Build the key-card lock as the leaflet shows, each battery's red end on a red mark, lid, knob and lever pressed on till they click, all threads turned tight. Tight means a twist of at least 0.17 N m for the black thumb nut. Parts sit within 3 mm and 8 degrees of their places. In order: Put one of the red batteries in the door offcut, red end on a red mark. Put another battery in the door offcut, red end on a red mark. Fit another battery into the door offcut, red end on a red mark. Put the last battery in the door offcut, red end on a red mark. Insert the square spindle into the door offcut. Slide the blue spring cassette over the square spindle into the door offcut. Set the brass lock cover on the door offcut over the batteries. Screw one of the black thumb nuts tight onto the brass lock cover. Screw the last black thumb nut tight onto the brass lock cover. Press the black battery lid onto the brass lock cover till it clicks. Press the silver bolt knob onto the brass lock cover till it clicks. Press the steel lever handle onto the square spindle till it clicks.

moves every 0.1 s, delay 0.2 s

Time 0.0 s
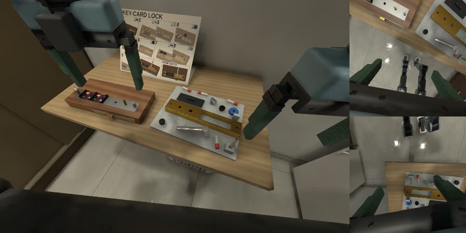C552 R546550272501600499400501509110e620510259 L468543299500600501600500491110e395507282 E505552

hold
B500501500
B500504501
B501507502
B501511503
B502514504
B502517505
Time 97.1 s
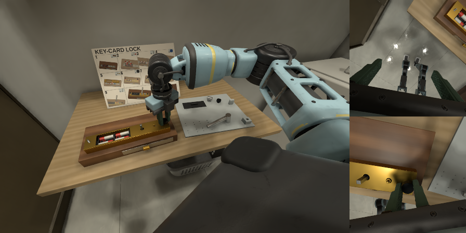C543 R490596338501600499581500559024e567538340 L427546254500600501576500565110e388510189 E460543

R500499501500555500500
R500499501500555500500e500495500 Le500500499
R500499501500554500500
R500499501500554500500
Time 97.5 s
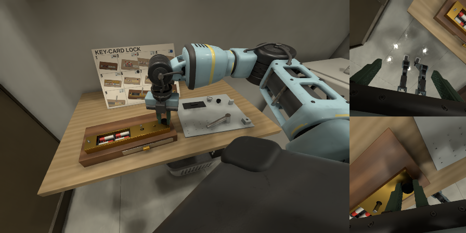C543 R490596338501600499598499480024e567538340 L427547254500600501576500565110e388510189 E460543

R500499501500555500500
R500499501500548500512e499495499
R500499501500509500500
R500499501500467500500
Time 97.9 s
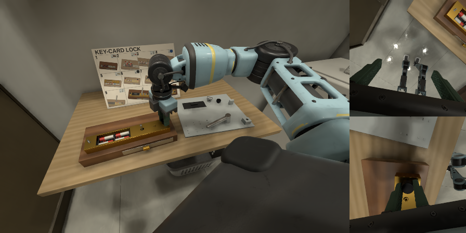C543 R490596338500600499553499415024e567537340 L427546254500600501576500565110e388509189 E460543

R500499500500448500500
R500500500500445500500
R500501499501445500500e499500500
R500501500501445500500
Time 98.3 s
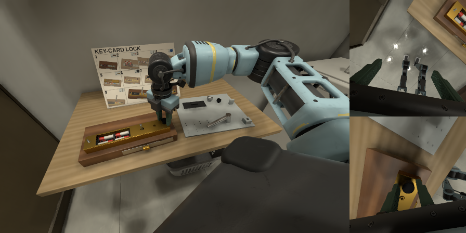C543 R490595338500600499585499448036e567536339 L427546254500600501576500565110e389509189 E460543

R500500500500445500500
R500500500500445499500
R500500500500445500500e500499501
R500500500500445500500
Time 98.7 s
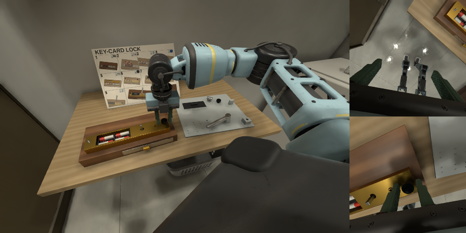C543 R490596338501600500596500528036e567538340 L427547254500600501576500565110e388509189 E460543

R500500500500445500500
R500500500500444500500
R500500500500445500500e501499500
R500500500500445500500
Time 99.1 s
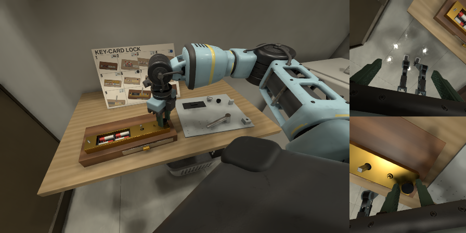C543 R490596338501600500544500590036e567538340 L427547254500600501576500565110e388509189 E460543

R500500500500445500500
R500501500500445500500
R500500500500445500500
R500499500500445500500e500498500
